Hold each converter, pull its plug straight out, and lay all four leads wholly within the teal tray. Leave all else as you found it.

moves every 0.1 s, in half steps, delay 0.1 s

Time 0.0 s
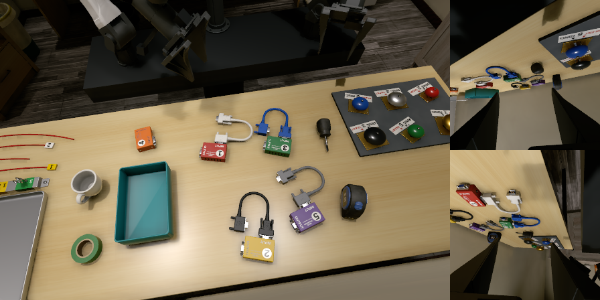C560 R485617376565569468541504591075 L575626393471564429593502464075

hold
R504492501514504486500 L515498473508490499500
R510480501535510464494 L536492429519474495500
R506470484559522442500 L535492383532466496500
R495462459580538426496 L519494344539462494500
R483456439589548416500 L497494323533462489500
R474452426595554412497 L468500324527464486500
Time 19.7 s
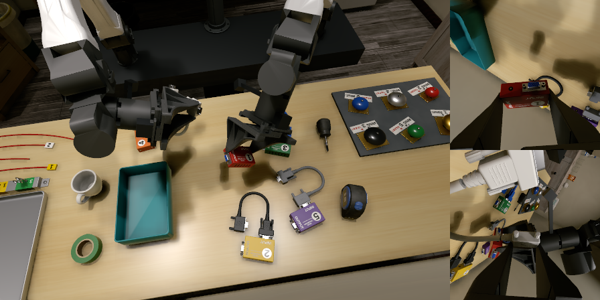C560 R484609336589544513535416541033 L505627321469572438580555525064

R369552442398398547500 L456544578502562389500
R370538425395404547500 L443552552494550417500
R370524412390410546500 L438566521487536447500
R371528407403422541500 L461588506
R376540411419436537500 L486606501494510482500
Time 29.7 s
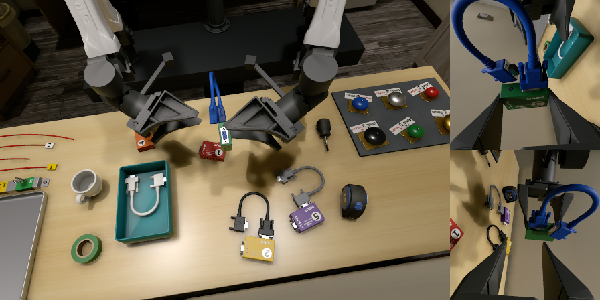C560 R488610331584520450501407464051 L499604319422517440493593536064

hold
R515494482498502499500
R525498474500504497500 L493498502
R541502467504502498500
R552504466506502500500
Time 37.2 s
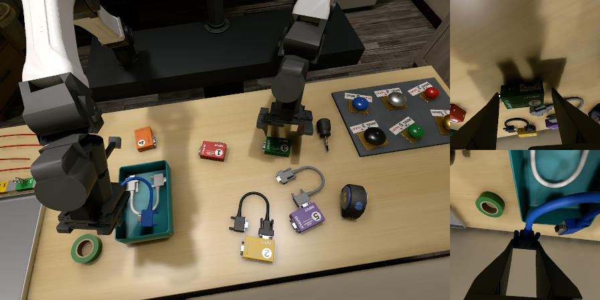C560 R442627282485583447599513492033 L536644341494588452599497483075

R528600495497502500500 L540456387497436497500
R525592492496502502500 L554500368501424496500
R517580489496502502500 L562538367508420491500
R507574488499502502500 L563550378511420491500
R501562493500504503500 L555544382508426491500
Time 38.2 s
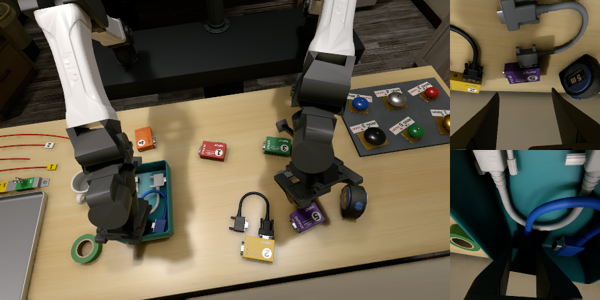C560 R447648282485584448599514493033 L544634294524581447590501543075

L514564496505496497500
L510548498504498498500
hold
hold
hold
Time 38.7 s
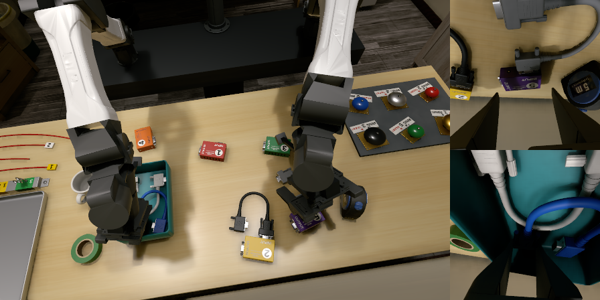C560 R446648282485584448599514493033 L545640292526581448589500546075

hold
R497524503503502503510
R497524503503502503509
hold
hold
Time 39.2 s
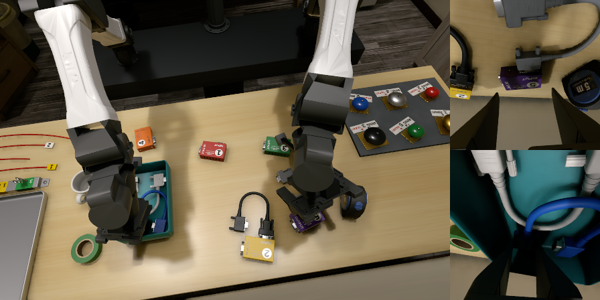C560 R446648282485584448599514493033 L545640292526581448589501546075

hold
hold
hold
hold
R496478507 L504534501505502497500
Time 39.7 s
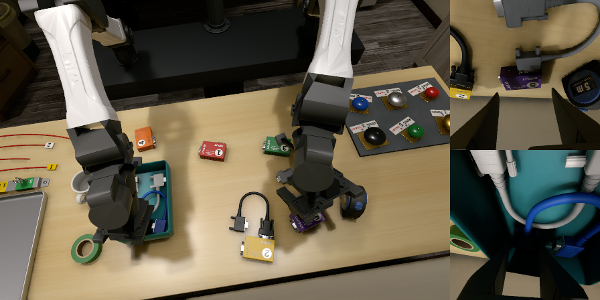C560 R446648282485584448599514493042 L545640292526581448589501546075

R497434513 L500538500507504495500
R503398515503502497500 L498546496
R514368514502504486500 L498556493504504495500
R535350524498508456500 L498558490
R557346538496512424503 L499556492
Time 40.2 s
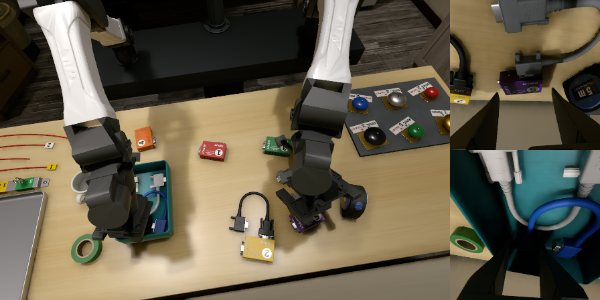C560 R446645285484586452599515493042 L544643292527582449589499545075

R576352556496514392500 L499554489498502499500
R580364573497516370500 L501558493
R576382593501516359500 L504562501503502497500
R578390600502514355500 L505562507
R580384604500512357500 L505558509508502496500
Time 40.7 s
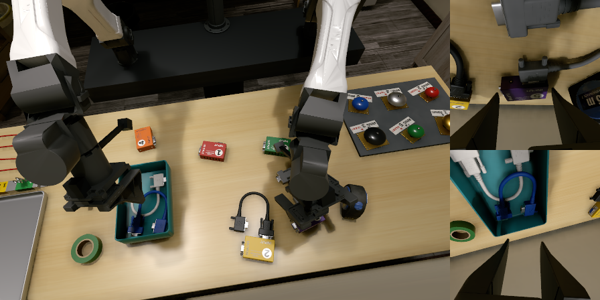C560 R453622295526582450591461484045 L544647290526581447589501545075

R578368603498510357504 L506548508508502496485
R570358600494510361500
R560356600490508369500 L505540507
R548372598491508383500
R539392590494506398500
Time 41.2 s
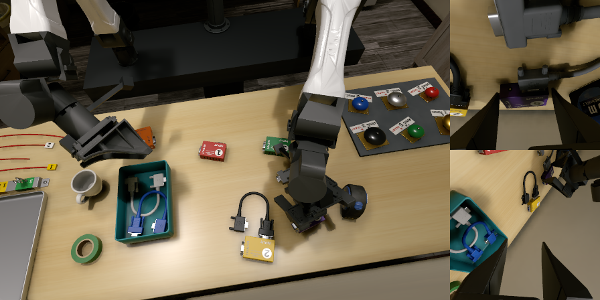C560 R462611314566553448546416473049 L544648290526581448589500545075

R532418577499502421500
R527440562502500442500
R520460545502498463500 L505540507505502497494
R514476533501496480500
R510484522499496489500
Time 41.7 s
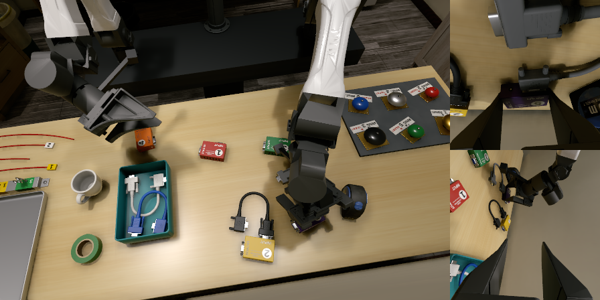C560 R467604328580525446506406466049 L544648290526581448589500545065

hold
hold
hold
R507490514 L498482506501502498490
L489430507497500500500
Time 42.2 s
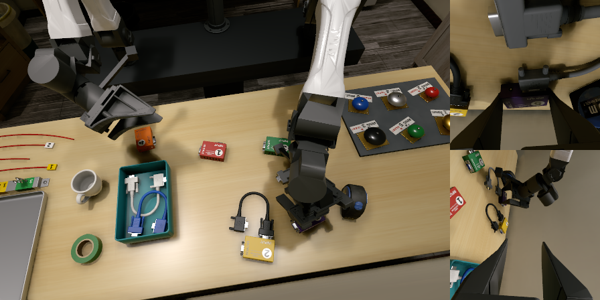C560 R467603329581522446502406465049 L544648290526581448589500545065

L488394514497498500500
L485362521497496503500
L459326518492496519500
L428294505479498540500
L393278494464500577500
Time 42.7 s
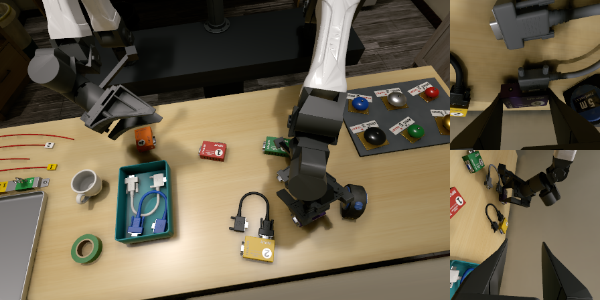C560 R467603329581522446502406465049 L544644293527584452589497546065

L367280493454502613500
L355296511454504639500
R509494511497498497500 L352318530457508654500
R524502497498506499500 L359332541459512661500
R545510480501514498500 L368336551461512661500
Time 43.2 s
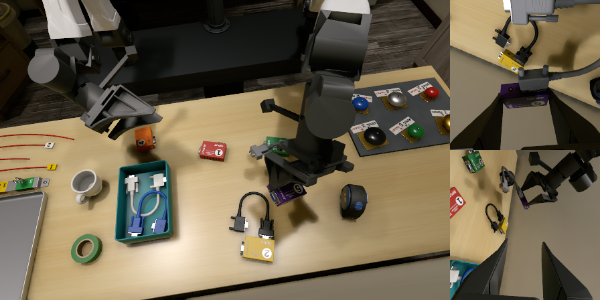C560 R467603329581522446502406465049 L527616297487579439578546543064

R574504471498516499500 L372332568462516657500
R594498466497514497500 L372326581462518651500
R594500472497512497500 L385348578466516636500
R585496477497508497500 L404382571475512617500
R566490477494506498500 L420410561482510592500
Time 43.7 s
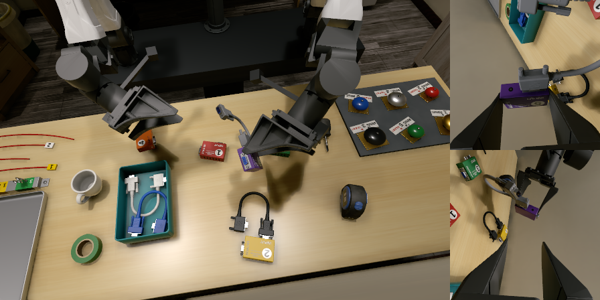C560 R480605329581523446502407464049 L510610311440545434524589538064

R549486479494504498500 L439434551489508569500
R531488482 L460460532494506545500
R520490485 L476488519499504526500
R512492486497502497500 L487502512
hold
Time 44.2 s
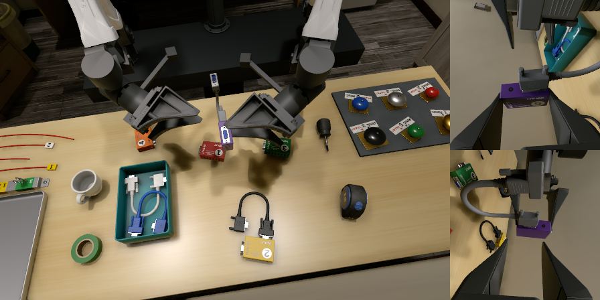C560 R489605329581522445502406465049 L500604319427519435493593535064

hold
hold
hold
hold
R518490481497502497500
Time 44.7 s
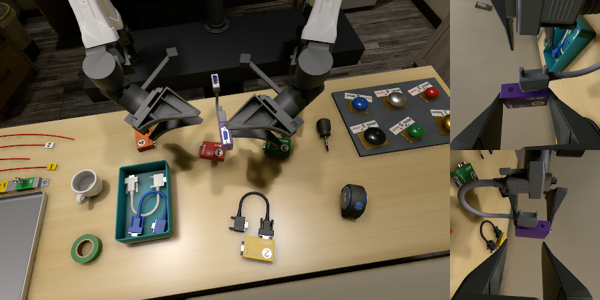C560 R489605328581522445502407464049 L500605319427519435492593536064

R529494475498504496500
R545498468
R555502465498502496500
R555500468498502496500
R552496473
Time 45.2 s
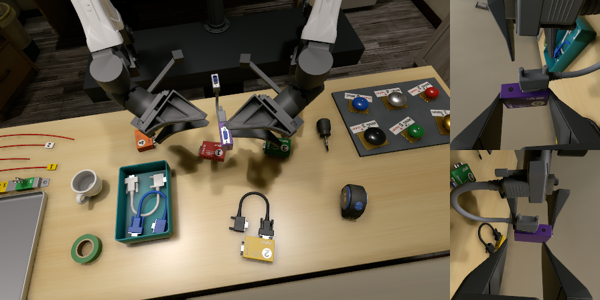C560 R494607326581523446502407464049 L500604319426519435491593536064

R541492479
R533490486495502496500
R523492488
hold
R512492489
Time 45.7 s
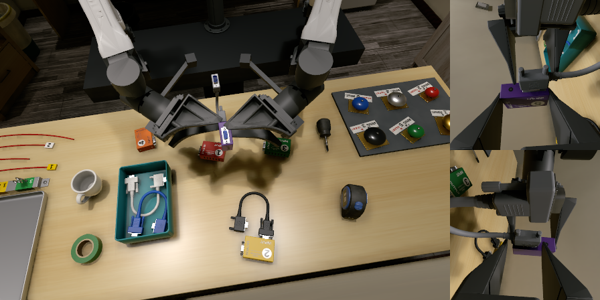C560 R500607325581522446502407464049 L500604319426519435491593536064

hold
R511490491498500496500
R511490491498500496477
hold
R508492491
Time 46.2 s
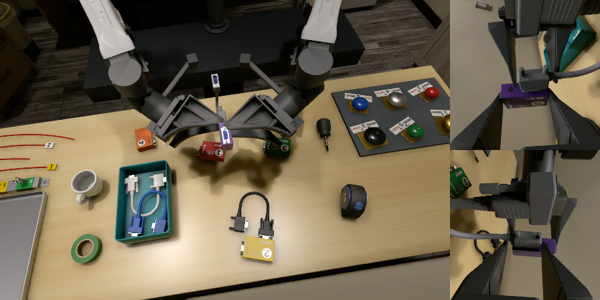C560 R501607325581522446501407464042 L500604319426519435491593536064

hold
hold
hold
R517482520497486495490 L518504476500486500500
R527468549495472491500 L544514448500470494500
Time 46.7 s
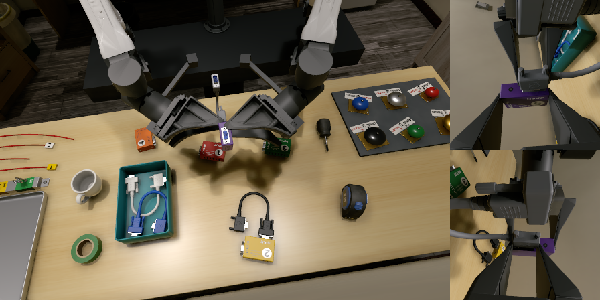C560 R501607325581522446501407464033 L500605319427519435491593536064

R536458572495460488500 L570526426501456490500
R544450594492448485500 L586538410503444487500
R548442614491440482500 L605548397506434484500
R551438632490430481500 L623558384505426481500
R554432644488424480500 L638564376508418478500
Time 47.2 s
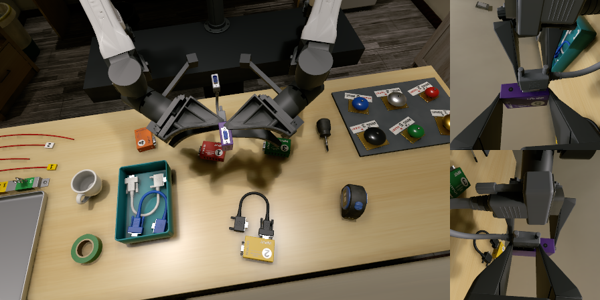C560 R501606325582521447501407464033 L501605318428519433491593536064

R555428656490418478500 L652572369509412476500
R556426667488414477500 L661576364509408474500
R555424674488410477500 L671580359510404472500
R556424675 L672582360
R555424674488410477500 L670580360509404474500
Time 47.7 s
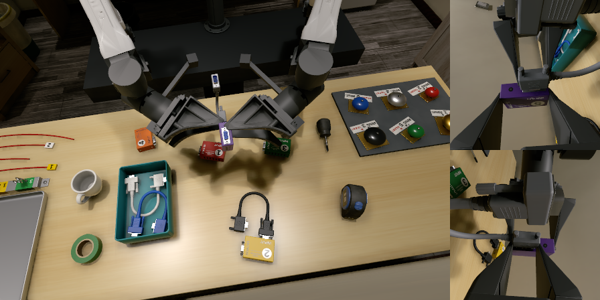C560 R501606326583521448501407464033 L502605317429520432491593536064

hold
hold
hold
hold
hold
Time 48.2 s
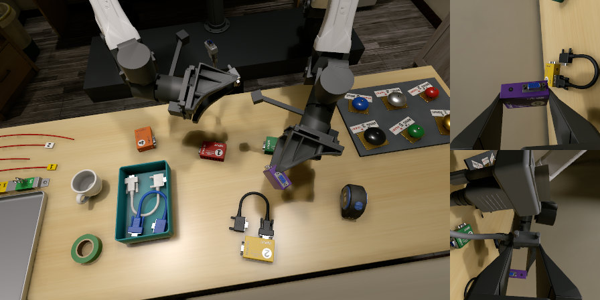C560 R508598346597512480505406468033 L524616302464531412486592537064

hold
L492492494
hold
hold
hold
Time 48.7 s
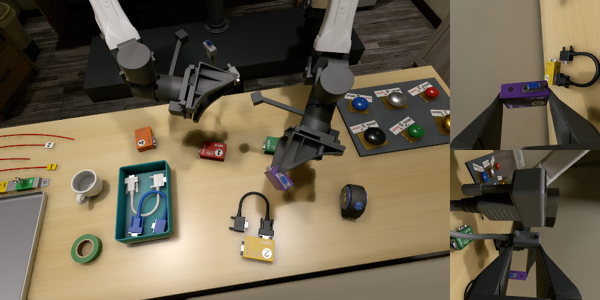C560 R508598347598512482506406467033 L524616301465531411486592537064

hold
R489512509488484508500 L508526509516514469500
R478540510482470519500 L526558522534528437500
R456560515467450530500 L555592531556540403500
R433568511455434535500 L578600532565548379500
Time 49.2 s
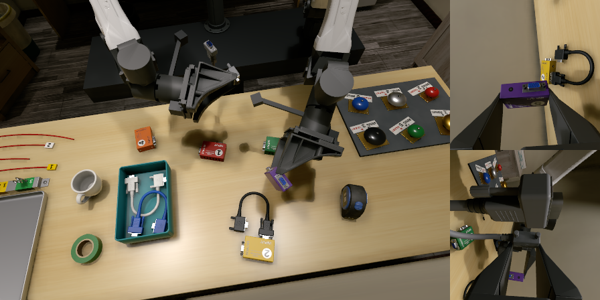C560 R508600348598513484508405470033 L525620302466537414493591542064

R412564515441420536500 L591574529563552370500
R395556522432410537500 L591556529558556366500
R385548521424404538500 L589556531559556364500
R378544518418398538500 L594566534562552364500
R378544505414396540500 L589568528561548366500
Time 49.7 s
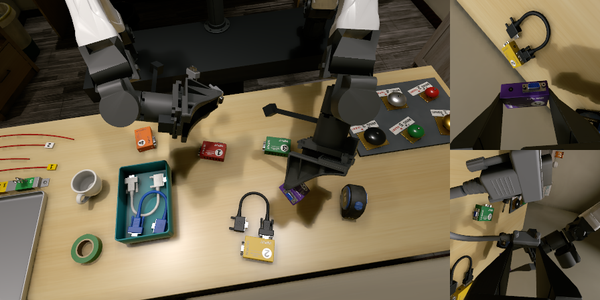C560 R496607339593537509534408521033 L536625297488574434559558555064

R381550483407398542500 L576562512552544373500
R382554461402400545500 L556566490535536396500
R384554442396404546500 L537578471522528421500
R388540422390408546500 L520598470510518451500
R394528408387414544500 L506612474503508474500
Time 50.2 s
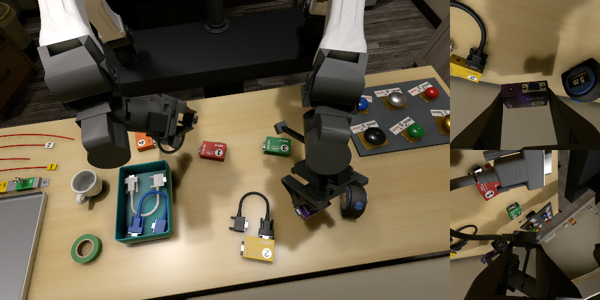C560 R483611332576562522526440576033 L543633293521582447588508548064

R401540404398426540500 L502602486500504487500
R407556406415438533500 L497578485497502495500
R416570416434454526500 L495556488495502496500
R425580434455466520500 L496544489
R440568450472478515500 L496538492
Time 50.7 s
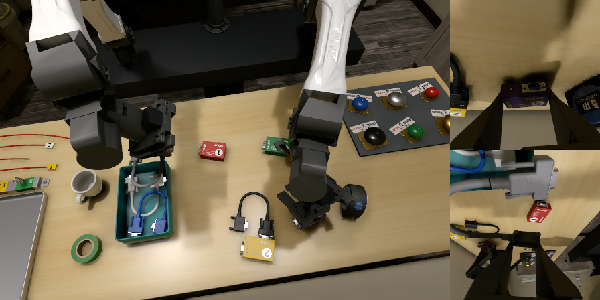C560 R468620319555583512498487599033 L544647292527582450589498545064

R455552460 L498538499500502494500
R471538473488490508500
R480534486496494505500 L499536504504502495511
R484532497
hold
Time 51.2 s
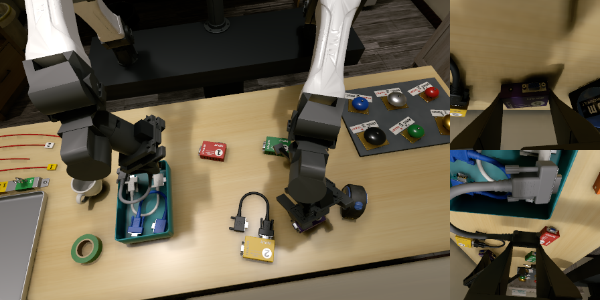C560 R461627314550587506489499599033 L544648290527581448589500545066

hold
R488522498502500504500
hold
hold
hold
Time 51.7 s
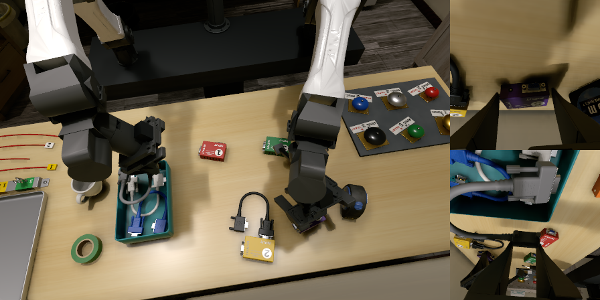C560 R461628314549587507489499599033 L544648290527581448589500545075

hold
hold
hold
R498538496500500503500 L498486512
R501554496499500502500 L494440516503500497500
